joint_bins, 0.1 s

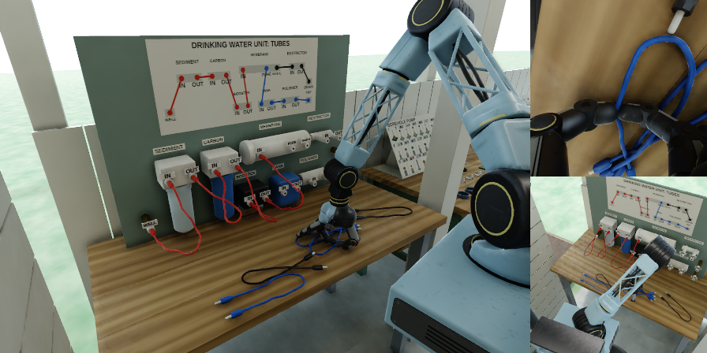R joints 42 47 35 133 -85 28 51, 517 -101 2, 3 -7 -100, 96 27 1, 0, tips 0 -13 156, 30 128 154, 0 8 158, -30 117 163. Torso joints 535. Base. Camera 8 627 636, 71 -58 -39, -64 -76 -3

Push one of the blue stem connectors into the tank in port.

129 126 129 129 131 128 126 0 128 128 128 128 128 128 128 128 128 128 128 128 128 128 128 128
